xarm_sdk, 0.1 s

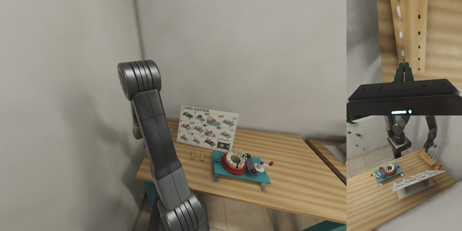R 410 182 901, 1 0 -100, 5 -100 0, 4. Base. Camera -81 10 1562, 82 8 -57, 10 -100 0
arm.set_servo_cartesian([409.7, 181.6, 900.6, 179.9, -0.3, 3.0])
arm.set_gripper_position(28)
base.move(0.0, 0.0, 0.0)

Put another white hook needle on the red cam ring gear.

arm.set_servo_cartesian([409.9, 181.5, 911.8, 179.9, -0.3, 3.0])
arm.set_gripper_position(1)
base.move(0.0, 0.1, 0.0)
